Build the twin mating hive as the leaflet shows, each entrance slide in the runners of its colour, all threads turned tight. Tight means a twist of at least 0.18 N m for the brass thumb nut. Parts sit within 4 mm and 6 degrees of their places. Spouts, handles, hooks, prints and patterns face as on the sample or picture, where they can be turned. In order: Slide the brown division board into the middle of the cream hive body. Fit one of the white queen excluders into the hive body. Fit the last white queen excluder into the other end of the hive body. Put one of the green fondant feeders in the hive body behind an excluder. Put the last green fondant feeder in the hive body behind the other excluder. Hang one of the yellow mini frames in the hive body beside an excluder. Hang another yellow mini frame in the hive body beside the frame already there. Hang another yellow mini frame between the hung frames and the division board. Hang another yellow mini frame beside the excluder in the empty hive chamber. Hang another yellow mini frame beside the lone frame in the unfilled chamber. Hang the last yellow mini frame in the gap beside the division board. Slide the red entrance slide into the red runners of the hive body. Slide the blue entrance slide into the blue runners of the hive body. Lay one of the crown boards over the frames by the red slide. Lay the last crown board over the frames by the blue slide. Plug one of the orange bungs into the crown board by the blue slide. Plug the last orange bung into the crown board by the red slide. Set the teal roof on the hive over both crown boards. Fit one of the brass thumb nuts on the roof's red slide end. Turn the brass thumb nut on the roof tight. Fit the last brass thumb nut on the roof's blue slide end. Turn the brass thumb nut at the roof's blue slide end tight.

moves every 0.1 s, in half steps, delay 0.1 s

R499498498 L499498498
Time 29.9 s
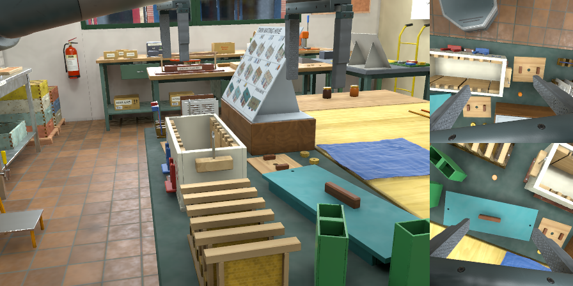C517 R547536443500600500458500591128e516483364 L474530528500600500458500591128e400476569

B501505498
B502517494
B505532488
R493498508 B507546483
B509555481
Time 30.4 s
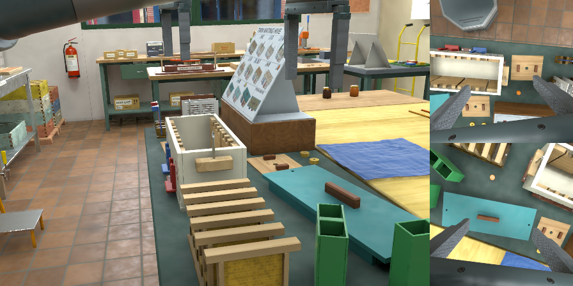C517 R546536445500600500460499592128e514483368 L474529532500600501460499592128e401476575

B509557481
B508551482
B506540485
B504525490
hold
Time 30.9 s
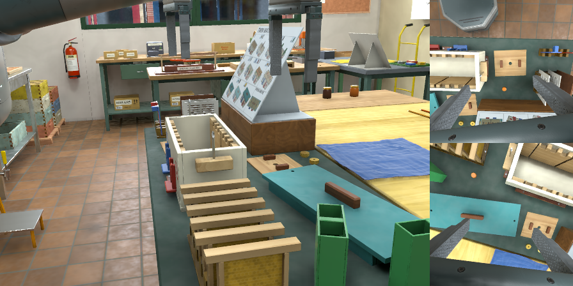C517 R540536462500600499466501594128e503483385 L474530554500600499466501594128e405476600

hold
hold
hold
hold
hold
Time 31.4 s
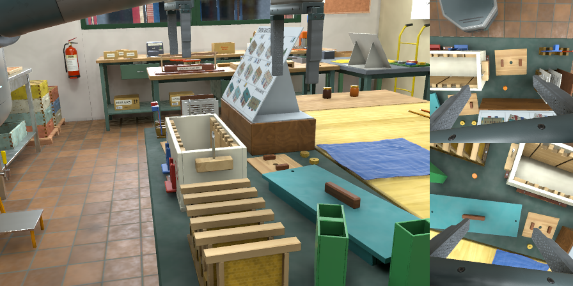C517 R541536460500600500466500594128e503483385 L475530552500600500466500594128e406476600

hold
hold
hold
hold
hold
